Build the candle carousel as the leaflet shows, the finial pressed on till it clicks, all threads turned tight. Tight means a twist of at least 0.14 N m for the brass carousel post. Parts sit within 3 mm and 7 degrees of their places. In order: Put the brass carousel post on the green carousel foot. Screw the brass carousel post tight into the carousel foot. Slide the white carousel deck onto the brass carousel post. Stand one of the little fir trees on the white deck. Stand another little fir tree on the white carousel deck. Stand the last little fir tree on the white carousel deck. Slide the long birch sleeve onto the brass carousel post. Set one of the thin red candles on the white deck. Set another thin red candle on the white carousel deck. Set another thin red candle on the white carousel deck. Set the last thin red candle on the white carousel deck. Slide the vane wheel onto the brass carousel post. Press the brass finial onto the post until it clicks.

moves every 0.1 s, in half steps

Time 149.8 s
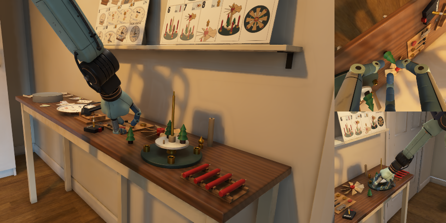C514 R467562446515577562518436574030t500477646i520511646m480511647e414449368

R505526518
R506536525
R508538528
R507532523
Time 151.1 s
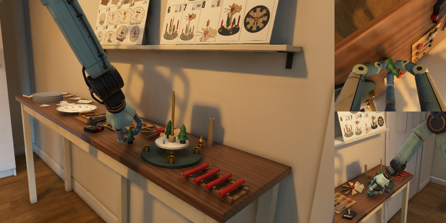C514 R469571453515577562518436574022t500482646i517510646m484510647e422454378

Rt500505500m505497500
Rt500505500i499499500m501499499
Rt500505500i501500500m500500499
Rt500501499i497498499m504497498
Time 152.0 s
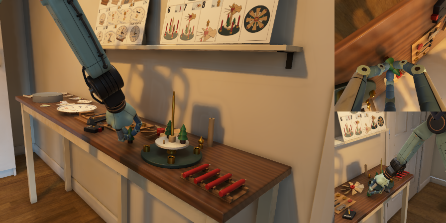C514 R469571453515577562518436574011t500489645i515507646m488506646e422454378

R500488500t500502500
R503474499502502501500
R507462492502504501500t500501500i494498498
R515458480500504500500t500502499i497498499m503498499
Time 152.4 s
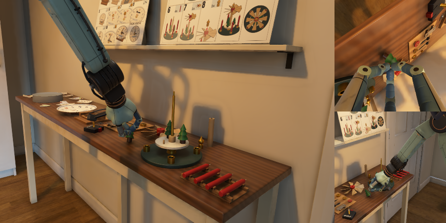C514 R469566452516576563519435574002t500491645i509505643m493504643e419452374

R527462463499508502500t500497502i505503503m495503503
R523480468499508502500t500501502i501501503m499501503
hold
R500500500t500504500i498499501m502498501
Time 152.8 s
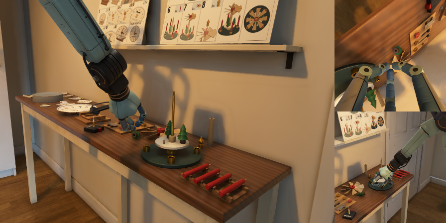C514 R473561447518577562523436573005t500491646i511506646m492505646e416451370

Rt500505500i497498500m504498500
Ri496498500m504497500
R500500500i496498500
Rt500486499i509505500m490505499
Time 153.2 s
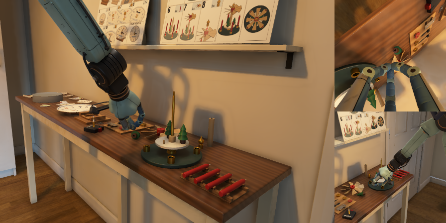C514 R473561447518577562523436573000t500494648i508505647m493505648e416450370

Rt500480499i516509499m483509498
Rt500481499m484509499
hold
Rt500496500
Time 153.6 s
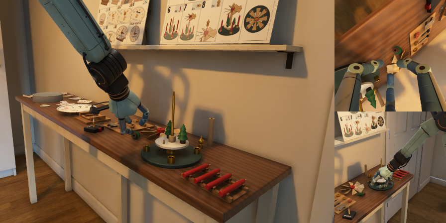C514 R473561447518577562523436573037t500473646i523513646m478513646e416450370

hold
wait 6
Rt500503500i504502500m502498500
hold
Rt500503500i504502500m503499500
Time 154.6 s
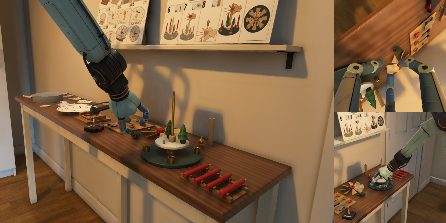C514 R473561447518577562523436573039t500474647i527515646m477513646e416450370

Ri504503501m503499500
Ri505503501
hold
Ri504502500
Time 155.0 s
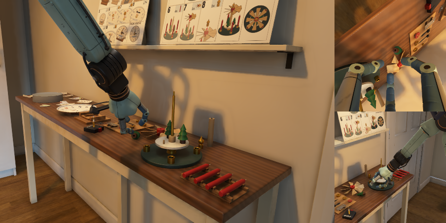C514 R473561447518577562523436573040t500475646i531518647m480512646e416450370

Ri504502500
hold
Ri504502500
hold
Ri503502499
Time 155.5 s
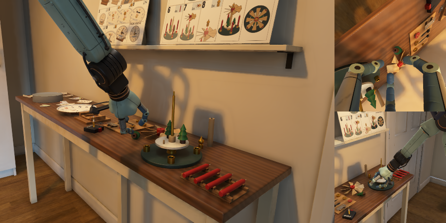C514 R473561447518577562523436573044t500475646i537521647m480512646e416450370

hold
R501500503499502504500i502501500
R504502508498506508500
R504502514496510513500
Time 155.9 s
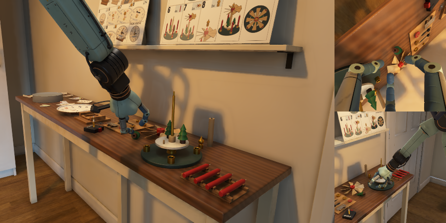C514 R474561448517578560528438573046t500475646i539522647m480512646e417451371

R504502520496514518500
R505502523494516519500
R505502525493518521500
R504502527491520520500
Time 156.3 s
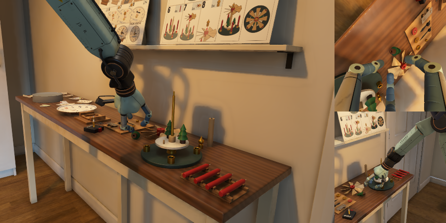C514 R474562453512583554546447571046t500475646i539523647m480512646e419452374

R504502527489522520500
R503502528489522522500
R503502530487524521500
R502502532485526520500
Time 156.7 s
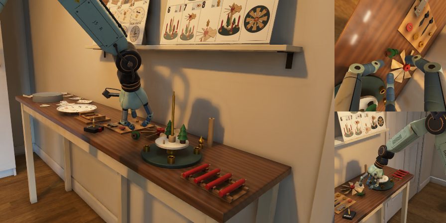C514 R475563459507590544565462566046t500475646i539523647m480512646e423455379

R501500534483528520500
R498500537479532518500
R498502539475534517500
R497500543474538517500
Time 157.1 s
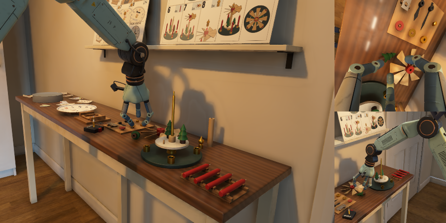C514 R475563466503596527583483553046t500475646i539523647m480512646e427461388

R495500542472540514500
R493502535475536511500
R493506527481528506500
R497512516487518502500
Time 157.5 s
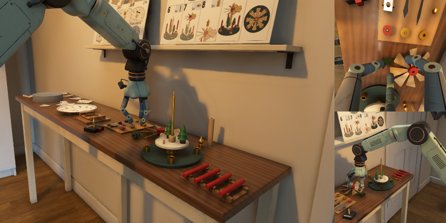C514 R474564473501600509594496533046t500475646i539523647m480512646e430469399

R498516508493510502500
R499512504
R499508502
R500504500
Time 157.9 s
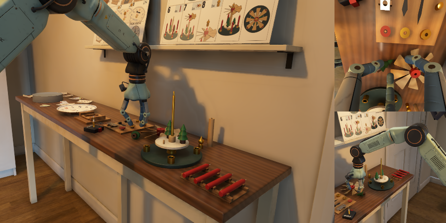C514 R474566474501600507595497530046t500475646i539523647m480512646e431471401

hold
hold
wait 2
R503514499499500497500
R505528497497500497500
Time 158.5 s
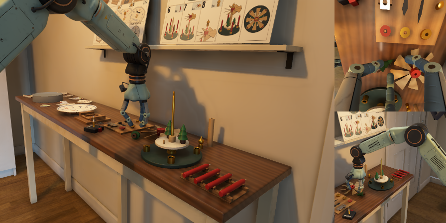C514 R474567473501600507595497530046t500475646i539523647m480512646e431472402

R504536499
R502538501
R501532498
R501520498
